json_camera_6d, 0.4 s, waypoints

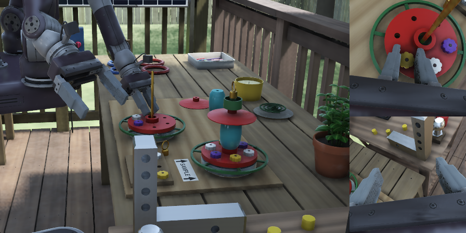R -144 -27 932, 63 72 -30, -65 27 -71, 94. L -77 -22 1461, 47 86 -22, -72 22 -65, 27. Camera 557, 2 -94 -34
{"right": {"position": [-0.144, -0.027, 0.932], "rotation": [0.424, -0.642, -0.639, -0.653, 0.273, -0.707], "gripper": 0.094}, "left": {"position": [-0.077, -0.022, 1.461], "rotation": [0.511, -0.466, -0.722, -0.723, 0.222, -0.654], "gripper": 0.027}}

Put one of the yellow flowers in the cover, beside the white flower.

{"right": {"position": [-0.145, -0.027, 0.932], "rotation": [0.423, -0.643, -0.638, -0.652, 0.272, -0.707], "gripper": 0.094}, "left": {"position": [-0.080, -0.012, 1.465], "rotation": [0.513, -0.464, -0.722, -0.722, 0.221, -0.655], "gripper": 0.015}}
